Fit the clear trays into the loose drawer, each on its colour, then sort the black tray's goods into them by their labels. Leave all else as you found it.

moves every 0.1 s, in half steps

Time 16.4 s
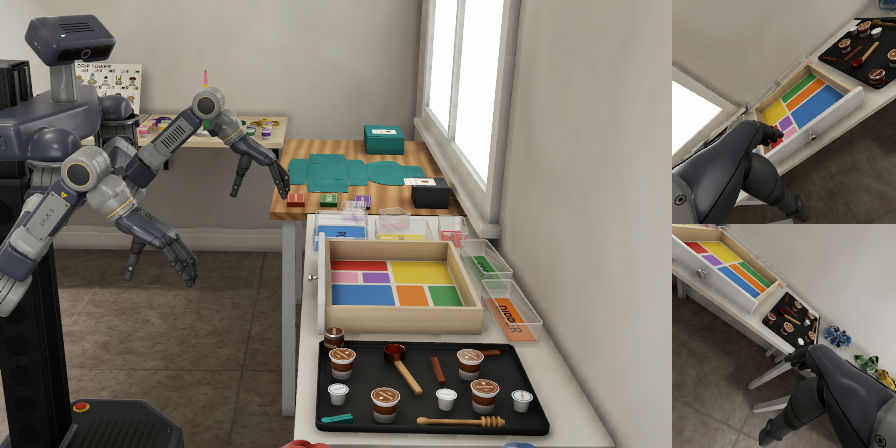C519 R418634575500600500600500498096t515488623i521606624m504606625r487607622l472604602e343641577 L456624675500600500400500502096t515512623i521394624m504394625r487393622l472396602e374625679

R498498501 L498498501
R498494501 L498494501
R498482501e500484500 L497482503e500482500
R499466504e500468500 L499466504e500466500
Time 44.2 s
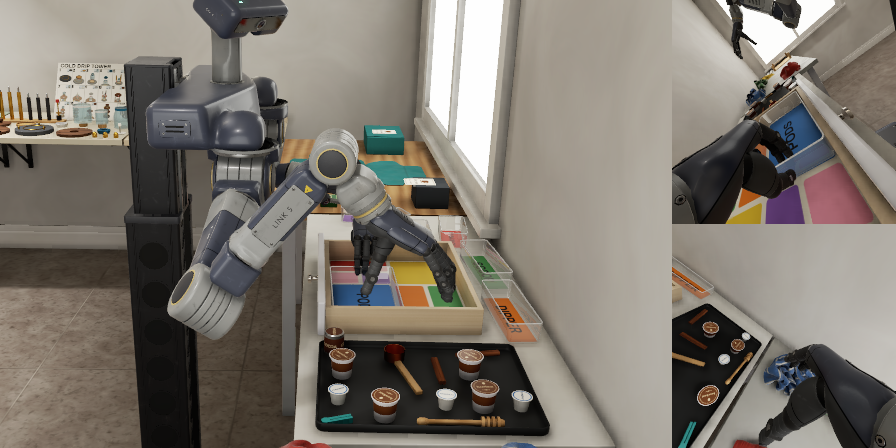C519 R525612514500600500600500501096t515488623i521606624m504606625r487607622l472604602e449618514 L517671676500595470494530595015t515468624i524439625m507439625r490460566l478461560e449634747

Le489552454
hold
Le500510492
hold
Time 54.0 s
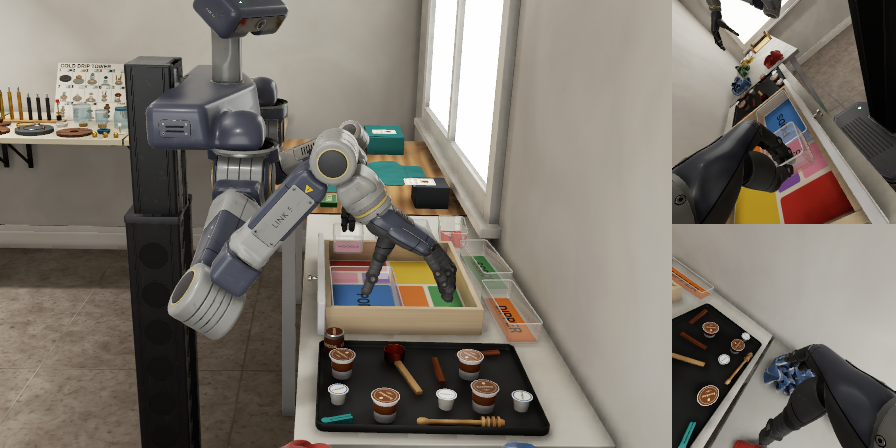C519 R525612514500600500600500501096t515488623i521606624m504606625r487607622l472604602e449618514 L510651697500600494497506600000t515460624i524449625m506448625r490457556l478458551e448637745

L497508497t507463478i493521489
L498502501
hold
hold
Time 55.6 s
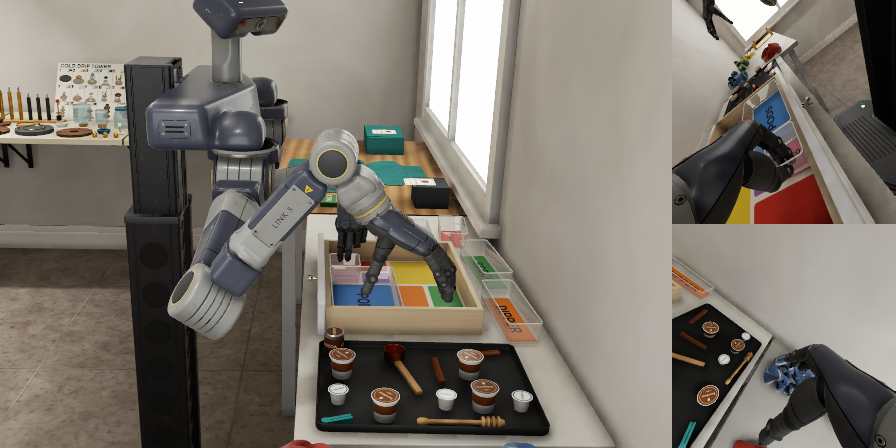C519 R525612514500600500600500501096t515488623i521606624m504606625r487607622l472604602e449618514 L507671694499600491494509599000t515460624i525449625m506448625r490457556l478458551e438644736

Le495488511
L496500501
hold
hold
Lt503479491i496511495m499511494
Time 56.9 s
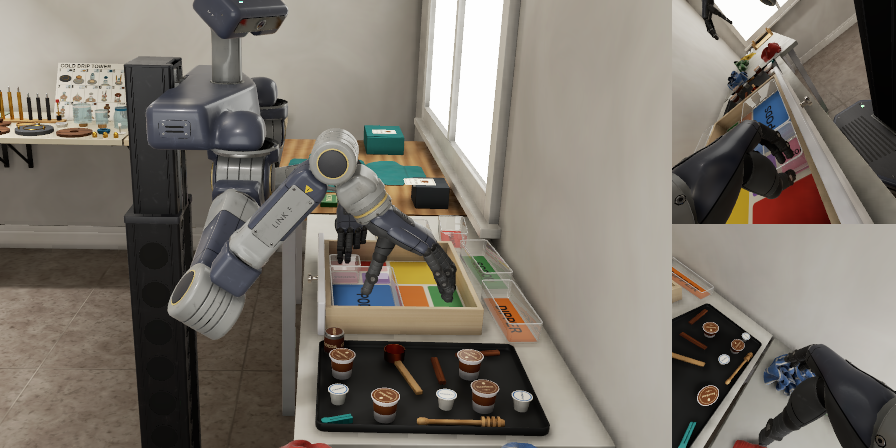C519 R525612514500600500600500501096t515488623i521606624m504606625r487607622l472604602e449618514 L507671694499600491494509599015t515468624i524438625m507438625r490459560l479461555e437642737

Lm499500500l500500502
Lr500500502l500500502
Lr500500502
Ll500500502
Lr500500502l500500502
Lr500500502
L498488501l501500502
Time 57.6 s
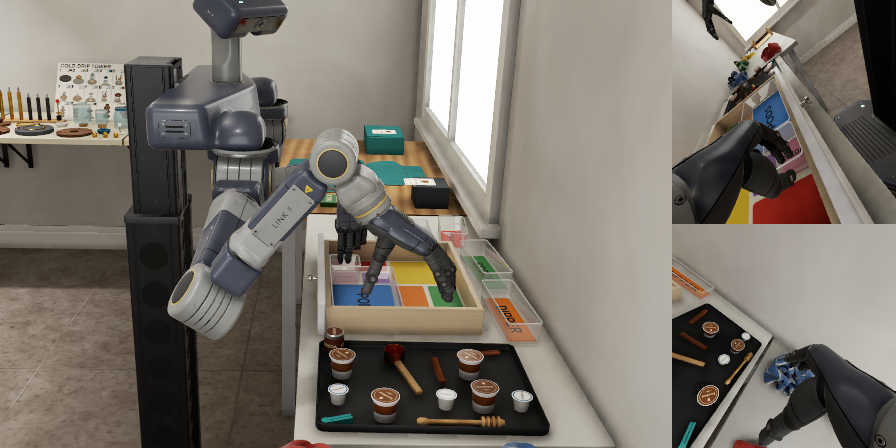C519 R525612514500600500600500501096t515488623i521606624m504606625r487607622l472604602e449618514 L507671694499600491494509599015t515468624i524438625m506438625r490459564l478461559e437642737

L498466500r500501502
L502446515502494500500t500503500i500497500m500497500
L506438541502486500500
L510452568500476500500
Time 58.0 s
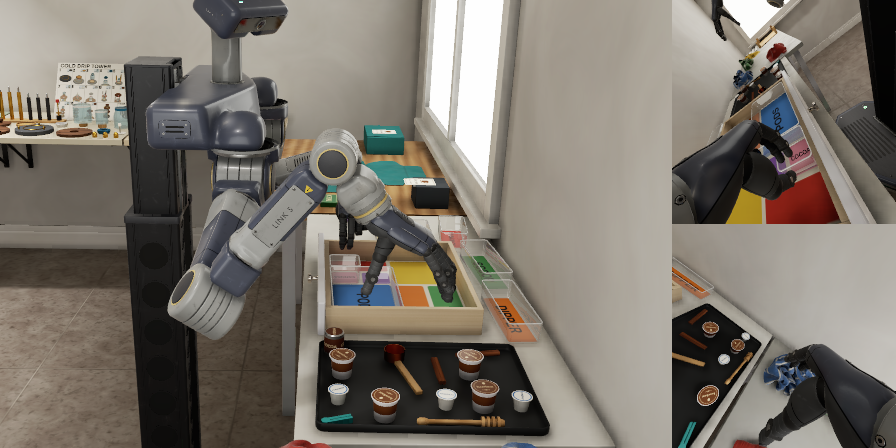C519 R525612514500600500600500501096t515488623i521606624m504606625r487607622l472604602e449618514 L508661698500600492488508599020t515470624i524436625m506436625r490460566l479461560e439639741

L513478588500468500500e475480510
L515494597502464500500e472482505
L514500599504464501500
L516500599504464499500e490498498
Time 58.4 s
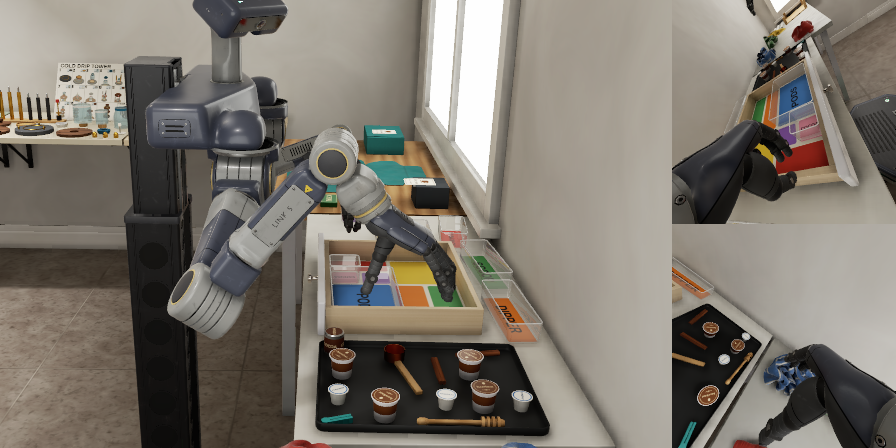C519 R525612514500600500600500501096t515488623i521606624m504606625r487607622l472604602e449618514 L512658719501600493463507593021t515471624i524435625m506435625r490460566l479461560e434635742

L516500599502464499500e496502499
L516500599502464500500
L516500599504464501500
L517500597504464501500
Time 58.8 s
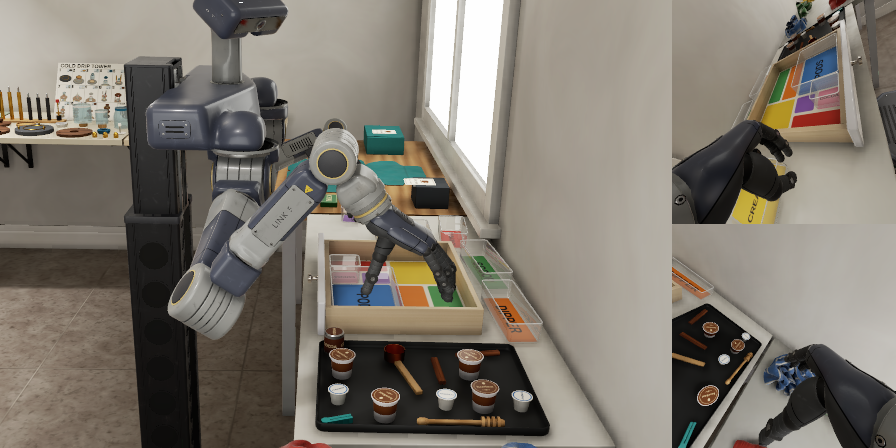C519 R525612514500600500600500501096t515488623i521606624m504606625r487607622l472604602e449618514 L516658741502600495439505579021t515471624i524435625m506435625r490460566l479461560e434635743

L515500597504464501500e504480517
L517498597502464500500e505476520
L516498599502464500500e512478519
L516500599504464501500e514478518
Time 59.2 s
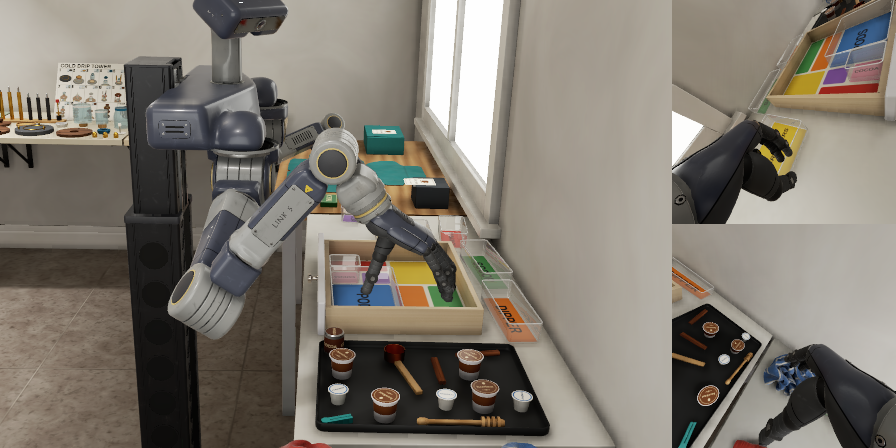C519 R525612514500600500600500501096t515488623i521606624m504606625r487607622l472604602e449618514 L520658763502600497419503559021t515471624i524435625m506435625r490460566l479461560e436630747

L515500597504462501500e518478519
L517498597501464502500e522476520
L517498597501464502500e527474523
L517500597504464501500e528474521
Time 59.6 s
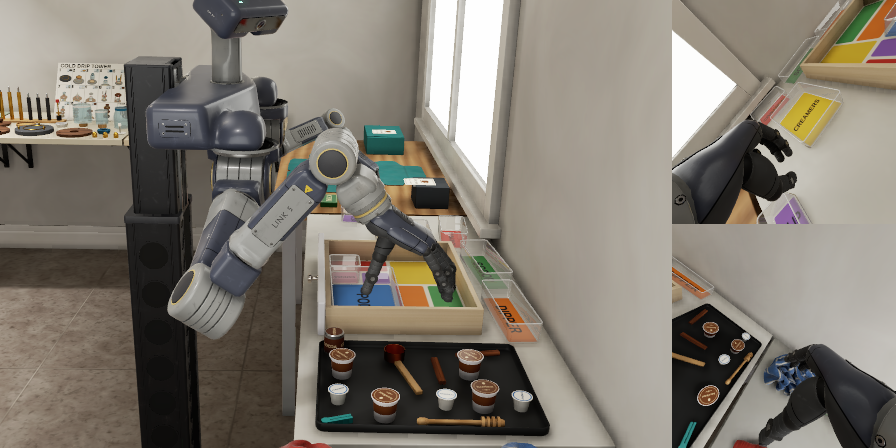C519 R525612514500600500600500501096t515488623i521606624m504606625r487607622l472604602e449618514 L524658785501600498406501534021t515471624i524435625m506435625r490460566l479461560e442624752

L517500597504464501500e532472520
L514504582502468500500
L509518554502478500500
L503520530502488500500
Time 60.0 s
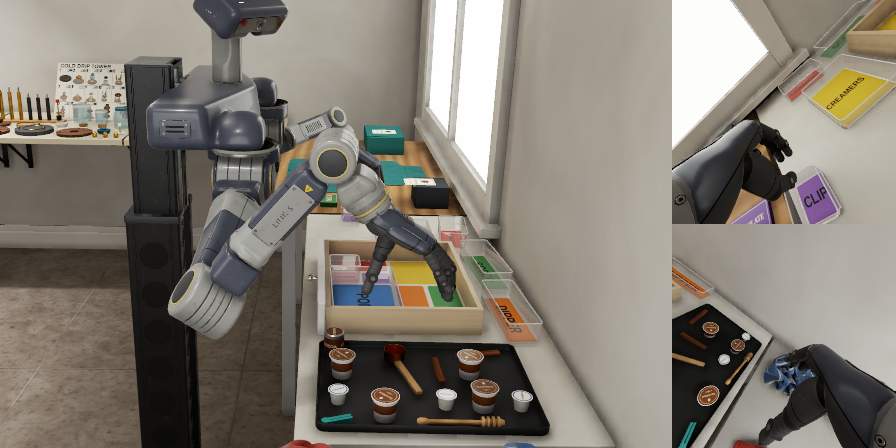C519 R525612514500600500600500501096t515488623i521606624m504606625r487607622l472604602e449618514 L527660802500600499401500512021t515471624i524435625m506435625r490460566l479461560e448620756

L501510511
L500502502
hold
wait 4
L499498498
